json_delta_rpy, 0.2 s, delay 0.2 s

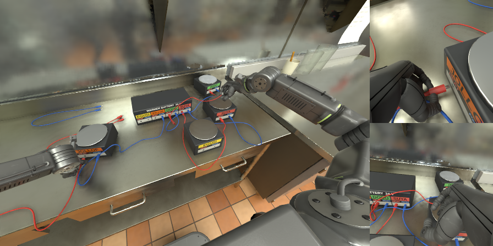R 560 -359 210, 20 50 -84, 94 -34 2, 8, tips 15 25 91, 15 55 91, 5 36 62, -8 33 56, -18 32 50. L 547 294 21, 40 -28 -87, -11 -96 26, 3, tips 15 -27 91, 16 -48 92, 5 -38 54, -8 -35 48, -18 -34 43. Base. Head -20 45. Camera 130 -28 560, 66 -24 -71, -34 -94 0

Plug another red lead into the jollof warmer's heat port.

{"left": {"position": {"x": 4.1, "y": -1.4, "z": 0.2}, "grip": 0.00, "thumb": {"thumb_x": 0.1, "thumb_y": -1.0, "thumb_z": -0.9}, "index": {"index_x": 0.3, "index_y": 1.3, "index_z": -0.4}}}
